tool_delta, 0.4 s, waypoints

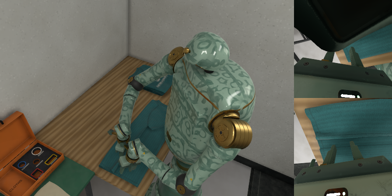R -68 1129 794, 0 100 1, 31 -1 95, 42. L -47 1131 689, -24 97 1, 88 22 42, 42. Base. Camera 1203, 4 66 75, 100 -6 0

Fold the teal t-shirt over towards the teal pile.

R551459515500500513500 L478521509487486451500 B500500500
